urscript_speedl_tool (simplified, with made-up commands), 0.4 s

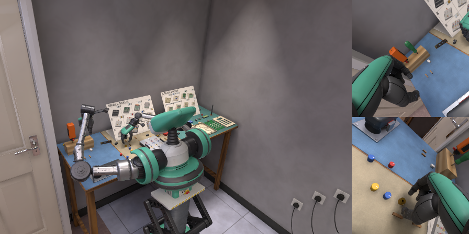R -294 1020 1529, -2 100 0, -79 -2 -62, 18, tips 15 24 124, 15 71 126, 7 43 74, -10 40 66, -21 39 60. L -464 774 1246, 0 100 0, 50 0 -87, 18, tips 15 -24 125, 15 -70 125, 7 -43 74, -10 -40 66, -21 -39 60. Base. Camera 1065, 4 45 89, 100 -8 0

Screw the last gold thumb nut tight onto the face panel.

right: speedl(in_tool([0.004, 0.004, 0.063, 0.00, 0.00, 0.00]), a=5)
right: rq_move(207)
right: set_thumb([0.000, 0.000, 0.000])
right: set_index([0.000, 0.000, 0.000])
right: set_middle([0.000, 0.000, 0.000])
right: set_ring([0.000, 0.000, 0.000])
right: set_little([0.000, 0.000, 0.000])
left: speedl(in_tool([0.000, 0.000, 0.000, 0.00, 0.00, 0.00]), a=5)
left: rq_move(208)
left: set_thumb([0.000, 0.000, 0.000])
left: set_index([0.000, 0.000, 0.000])
left: set_middle([0.000, 0.000, 0.000])
left: set_ring([0.000, 0.000, 0.000])
left: set_little([0.000, 0.000, 0.000])
set_base([0.000, 0.000, 0.000])
